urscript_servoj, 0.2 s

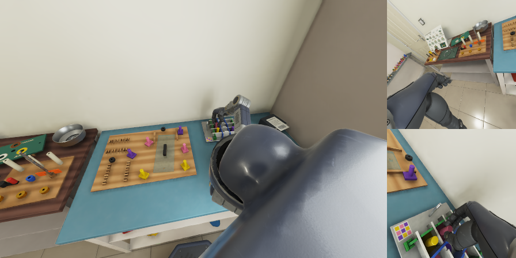R joints 80 47 -23 57 45 -74 -45, 375 -680 72, 3 2 -100, 96 -28 2, 8, tips 16 33 124, 24 57 126, 6 56 125, -10 43 56, -22 42 51. L joints 93 77 -44 115 85 -101 13, 354 394 344, 0 0 -100, -100 0 0, 96, tips 15 12 123, 21 -106 124, 4 -106 125, -13 -107 122, -28 -104 102. Torso joints 547. Base. Head -52 44. Camera 83 -65 662, 44 -57 -70, -79 -62 0
servoj([1.4016, 0.8259, -0.4066, 0.9883, 0.7854, -1.3001, -0.7893]) # right
rq_move(233) # right
set_thumb([0.016, 0.033, 0.124]) # right
set_index([0.024, 0.057, 0.126]) # right
set_middle([0.006, 0.056, 0.125]) # right
set_ring([-0.010, 0.043, 0.056]) # right
set_little([-0.022, 0.042, 0.051]) # right
servoj([1.6218, 1.3365, -0.7703, 2.0082, 1.4909, -1.7693, 0.2353]) # left
rq_move(0) # left
set_thumb([0.015, 0.012, 0.123]) # left
set_index([0.021, -0.106, 0.124]) # left
set_middle([0.004, -0.106, 0.125]) # left
set_ring([-0.013, -0.107, 0.122]) # left
set_little([-0.028, -0.104, 0.102]) # left
set_torso([0.547])
set_base([0.000, 0.000, 0.0000])
set_head([-0.9057, 0.7688])

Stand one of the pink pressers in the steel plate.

servoj([1.3999, 0.8170, -0.4058, 0.9826, 0.7840, -1.2876, -0.7972]) # right
rq_move(228) # right
set_thumb([0.016, 0.031, 0.124]) # right
set_index([0.025, 0.059, 0.126]) # right
set_middle([0.007, 0.058, 0.125]) # right
set_ring([-0.010, 0.042, 0.056]) # right
set_little([-0.021, 0.041, 0.052]) # right
set_base([0.000, 0.000, -0.0001])
